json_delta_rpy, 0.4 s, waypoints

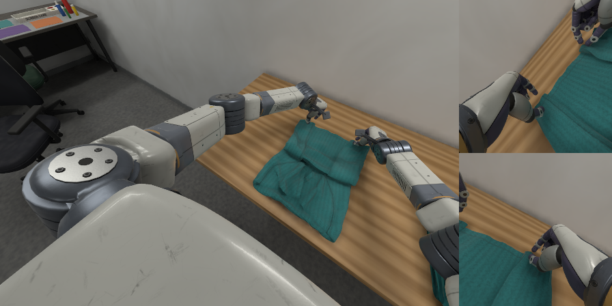R 827 -84 35, 31 26 -91, 95 1 32, 0, tips 16 37 123, 16 58 124, 6 44 73, -10 40 65, -21 39 59. L 807 118 55, 18 -1 -98, -92 35 -17, 18, tips 15 -24 124, 15 -70 126, 7 -43 74, -10 -40 66, -21 -39 59. Base. Head 39 54. Camera 107 46 610, 46 37 -81, 63 -78 0

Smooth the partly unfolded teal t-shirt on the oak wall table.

{"right": {"position": {"x": 6.9, "y": 23.8, "z": -1.8}, "rotation": {"roll": 0.2, "pitch": -5.7, "yaw": 0.1}, "grip": 0.03, "thumb": {"thumb_x": -0.8, "thumb_y": -5.5, "thumb_z": 2.0}, "index": {"index_x": -0.8, "index_y": 3.2, "index_z": 1.7}, "middle": {"middle_x": 0.1, "middle_y": 0.3, "middle_z": 1.1}, "ring": {"ring_x": 0.0, "ring_y": -0.4, "ring_z": -0.2}, "little": {"little_x": 0.1, "little_y": 0.9, "little_z": 0.9}}, "left": {"position": {"x": -6.1, "y": -8.3, "z": 1.1}, "rotation": {"roll": 15.8, "pitch": -6.2, "yaw": -22.0}, "thumb": {"thumb_x": 0.3, "thumb_y": 0.6, "thumb_z": 0.3}, "index": {"index_x": -0.1, "index_y": 0.4, "index_z": -0.1}, "middle": {"middle_x": 0.0, "middle_y": -0.1, "middle_z": -0.3}, "ring": {"ring_x": -0.1, "ring_y": 0.3, "ring_z": 0.0}, "little": {"little_x": 0.8, "little_y": -0.1, "little_z": 0.0}}}
